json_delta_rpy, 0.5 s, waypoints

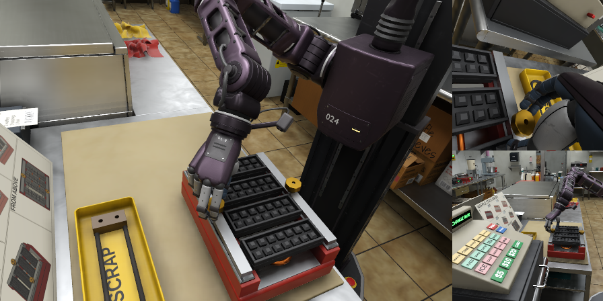R 528 -21 114, -1 -1 -100, 93 37 -1, 38, tips 13 14 104, 20 64 105, 6 65 105, -8 33 55, -18 33 50. Base. Camera 797 207 484, -62 -51 -60, -70 71 11

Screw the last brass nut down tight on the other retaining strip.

{"arm": {"position": {"x": 1.8, "y": -0.9, "z": -0.2}, "rotation": {"roll": 0.4, "pitch": -0.2, "yaw": 55.8}, "thumb": {"thumb_x": 0.1, "thumb_y": 0.1, "thumb_z": 0.0}, "index": {"index_x": 0.0, "index_y": -0.2, "index_z": 0.0}, "middle": {"middle_x": 0.0, "middle_y": -0.1, "middle_z": 0.0}, "ring": {"ring_x": 0.0, "ring_y": 0.0, "ring_z": 0.1}, "little": {"little_x": 0.1, "little_y": 0.0, "little_z": 0.1}}, "base": {"forward": 0.1, "left": 0.0, "turn_left": 0.0}}
